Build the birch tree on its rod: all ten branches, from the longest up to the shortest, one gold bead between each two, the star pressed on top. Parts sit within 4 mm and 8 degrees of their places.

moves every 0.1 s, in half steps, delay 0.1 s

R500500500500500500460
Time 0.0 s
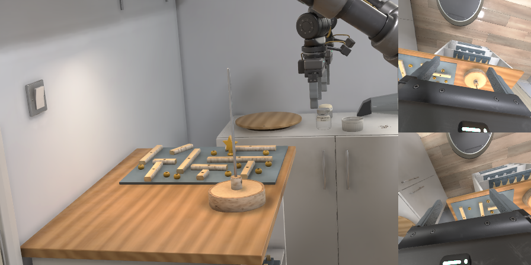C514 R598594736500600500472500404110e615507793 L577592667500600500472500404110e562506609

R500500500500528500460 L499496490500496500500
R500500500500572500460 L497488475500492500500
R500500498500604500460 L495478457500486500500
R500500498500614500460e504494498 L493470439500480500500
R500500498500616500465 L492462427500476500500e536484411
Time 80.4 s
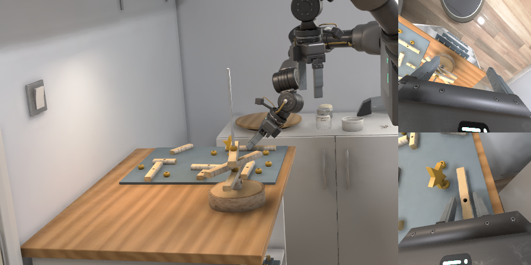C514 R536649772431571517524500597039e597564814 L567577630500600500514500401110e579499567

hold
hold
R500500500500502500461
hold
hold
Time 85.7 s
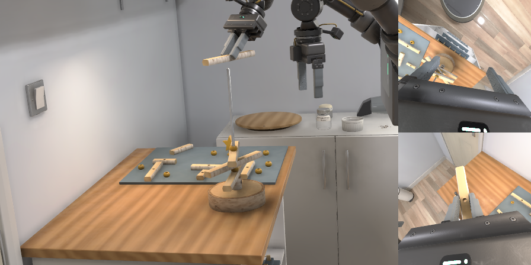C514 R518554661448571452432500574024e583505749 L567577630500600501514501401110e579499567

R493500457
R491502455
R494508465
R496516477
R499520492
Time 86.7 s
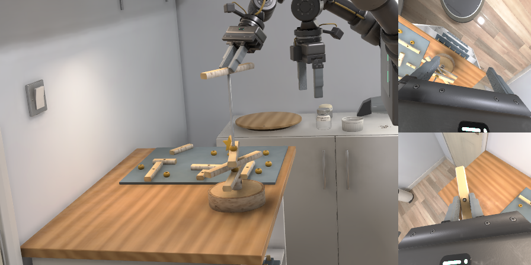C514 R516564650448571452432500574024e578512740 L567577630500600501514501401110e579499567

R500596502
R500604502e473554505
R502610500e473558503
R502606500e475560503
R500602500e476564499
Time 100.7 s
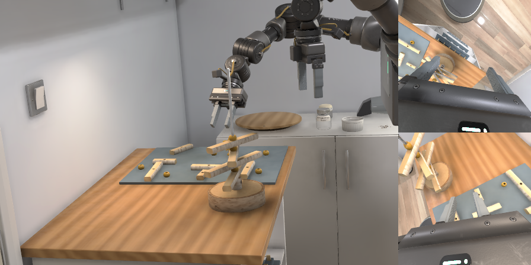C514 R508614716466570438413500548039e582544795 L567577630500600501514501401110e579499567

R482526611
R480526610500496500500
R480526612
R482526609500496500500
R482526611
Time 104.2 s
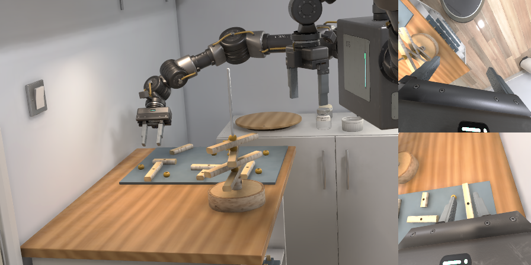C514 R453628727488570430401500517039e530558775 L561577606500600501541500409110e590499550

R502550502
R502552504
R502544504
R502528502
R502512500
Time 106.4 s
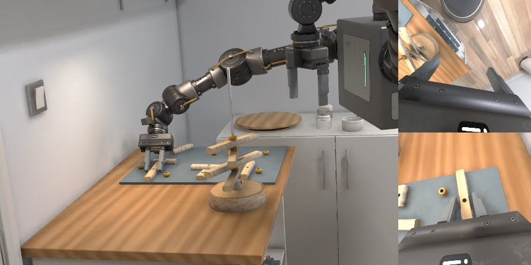C514 R453650725487570430402500518027e529576767 L561577606500600501541500409110e590499550

hold
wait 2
R500476498
R504452496
R514428485
R525416473
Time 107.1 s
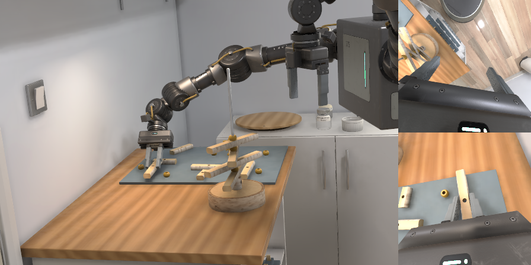C514 R453646724487570430402500518024e529572770 L561577606500600501541500409110e590499550

R537408458
R544406451
R549408443
R551410443
R551410441500498500500
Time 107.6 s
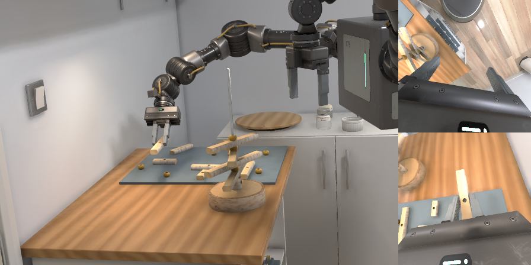C514 R462623714487571430402500518024e533551781 L561577606500600501541500409110e590499550

R551410443
R551410441
R551410441500498498500
R551410441
R551410441
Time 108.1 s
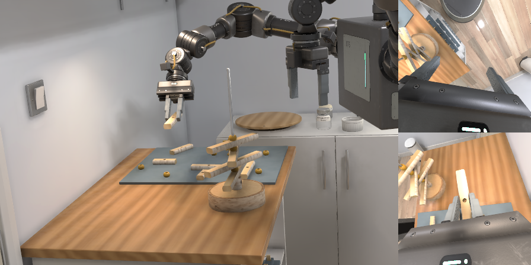C514 R476601699487571430402500518024e537536784 L561577606500600501541500409110e590499550

R551412443
R551410441498498500500
R551412441
R551412441
R551414439e515442472
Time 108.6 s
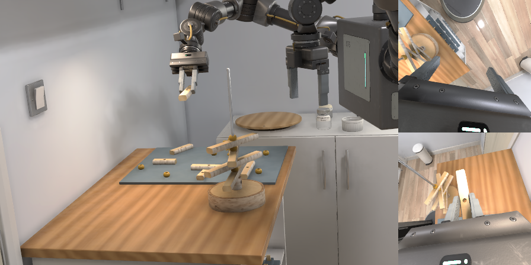C514 R489578685488571430401500517024e541523781 L561577606500600501541500409110e590499550

R553416435
R558422434
R560430432500498500500
R555452438
R546472447
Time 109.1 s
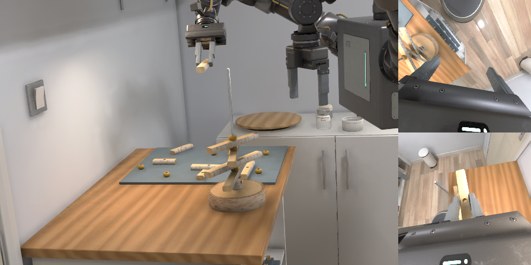C514 R503557668489571430401500516024e545510773 L561577606500600501541500409110e590499550

R534488462
R521496474
R509500489
hold
hold
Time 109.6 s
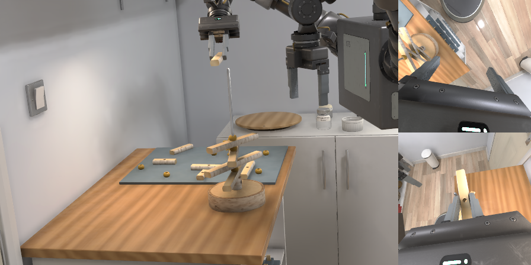C514 R511554659489571430401500516024e545506767 L561577606500600501541500409110e590499550

hold
hold
R509500487
R517500472
R522502462
R523502460
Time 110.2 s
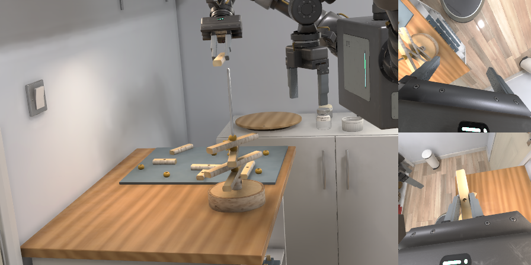C514 R514554655489571430401500516024e544505763 L561577606500600501541500409110e590499550

R517508470
R512516481
R507522493e497502494
R502524498
R500534500
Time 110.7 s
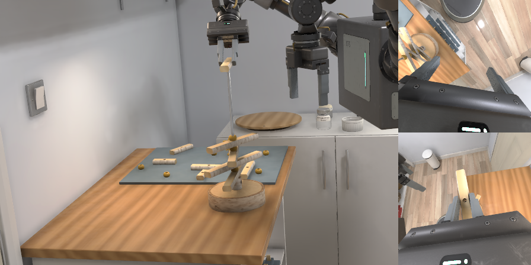C514 R516558650489571430401500516024e543506760 L561577606500600501541500409110e590499550

R500550500
R500570500
R500586502
R500602502
R500612500e466562494
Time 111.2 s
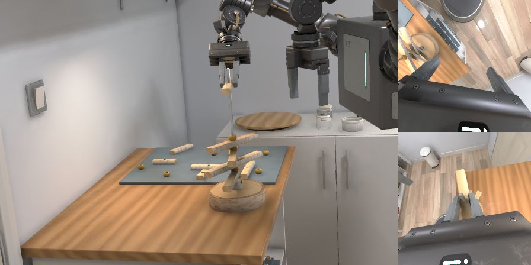C514 R516577650489571430401500516024e536516760 L561577606500600501541500409110e590499550

R500614500e469564491
R500604500
R500584500
R502564502
R502540502
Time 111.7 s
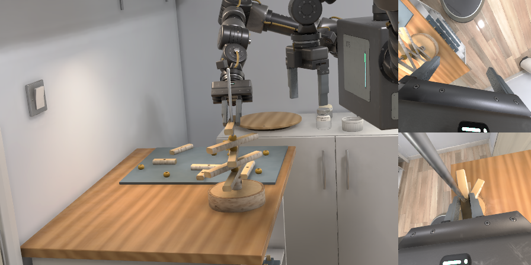C514 R516601650489571430401500516024e530531758 L561577606500600501541500409110e590499550

R500522500
hold
R500502500
hold
hold
R500502500500500500515
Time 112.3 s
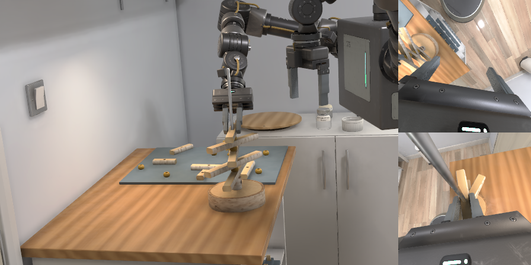C514 R516604650489570430401500516024e529533758 L561577606500600501541500409110e590499550

hold
hold
hold
R501492508
R504480523
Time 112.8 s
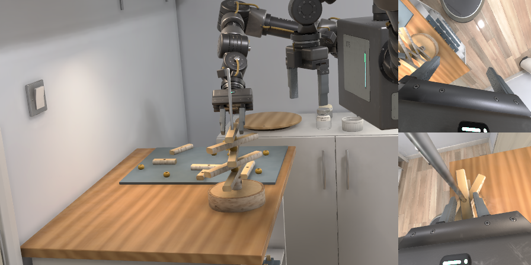C514 R516604650489570430401500516039e529533758 L561577606500600501541500409110e590499550

R508470541
R511464562e526470559
R509472583
R499482600500502500500
R480502604
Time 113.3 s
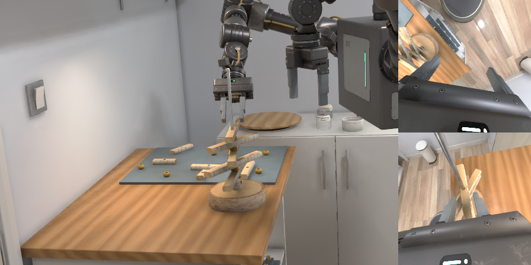C514 R518597665489570430401500516039e536529775 L561577606500600501541501409110e590499550

R453520599500504500500
R432536587502508498500e522530557
R421542576502508498500e514528538
R416546569500508500500e507532527
R416548565500510500500
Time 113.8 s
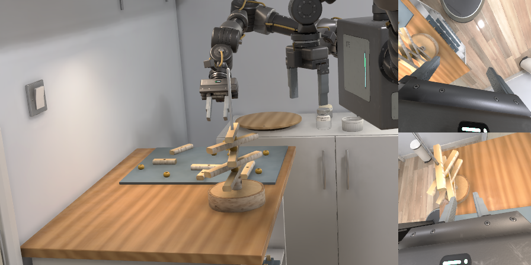C514 R505602686486571431402500520039e541535789 L561577606500600501541500409110e590499550

R418554565500510500500
R420560566500510500500
R423568562500510502500
R425570556500510502500
R430576555500510500500
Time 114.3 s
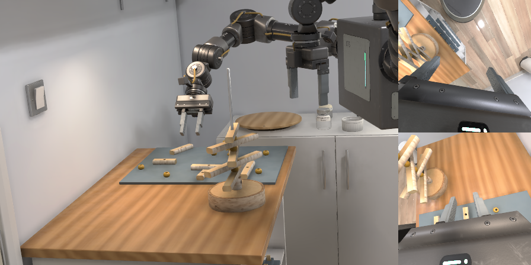C514 R484617702480570432404500528039e540545792 L561577606500600501541500409110e590499550

R432582553502510500500
R443576546
R454566537500504502500
R467550527500504502500
R480532516
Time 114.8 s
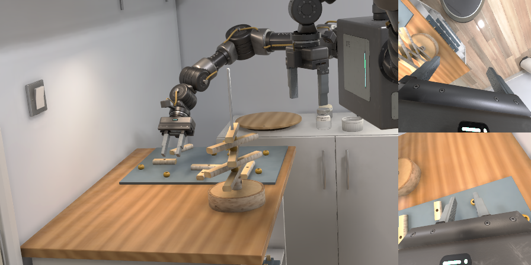C514 R467638715476570433406500534039e536560788 L561577606500600501541500409110e590499550

R489516507
hold
hold
hold
hold
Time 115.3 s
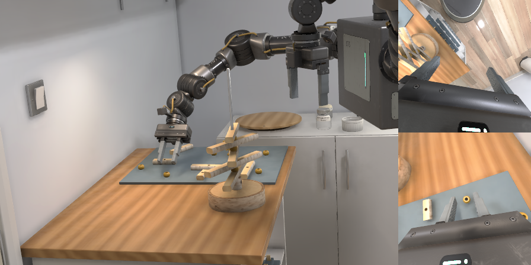C514 R465641716475571434406500535039e536562787 L561577606500600501541500409110e590499550

hold
R497514494
R493530487
R494540485
R495538489
R497528492
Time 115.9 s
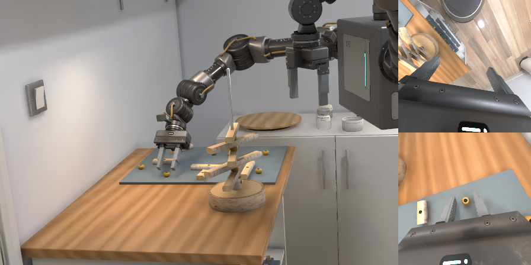C514 R464647714475571434406500535039e534565784 L561577606500600501541500409110e590499550

R500518496
R500506500500500500500
R500502500
hold
R500500500500500500461
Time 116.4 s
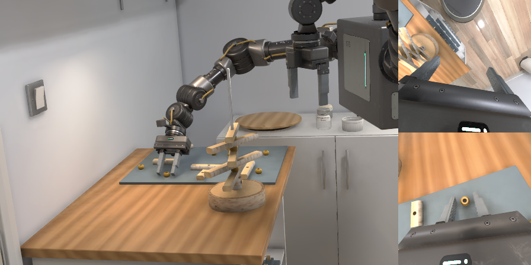C514 R464650714475571434406500535039e534569782 L561577606500600501541500409110e590499550

hold
hold
hold
hold
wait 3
R502476498
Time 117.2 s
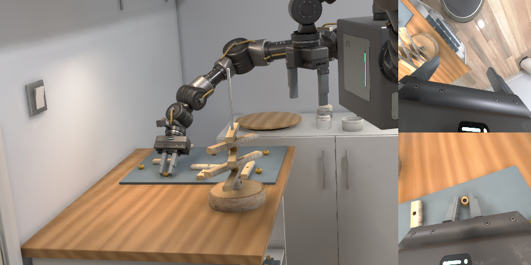C514 R464650714475571434406500535020e534569782 L561577606500600501541500409110e590499550

R504452496
R511426487
R521414476500498500500e506434515
R530404463500494500500
R537402456500494498500
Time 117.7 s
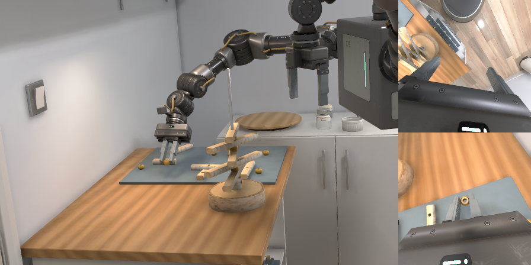C514 R467635710475570434406499534020e535555786 L561577606500600501541500409110e590499550

R542400450500494498500
R544400449500492500500
R546400447500492500500
R546402449500492500500
R544402449500492500500
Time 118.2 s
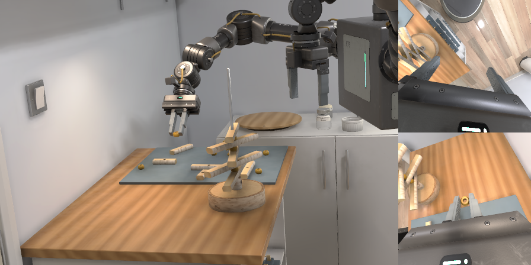C514 R477612699479571433404500530020e537543787 L561577606500600501541500409110e590499550

R544402449500492498500
R544402449500492498500e510438481
R544402449500492500500e513434477
R544402447500492500500
R544402447500494500500
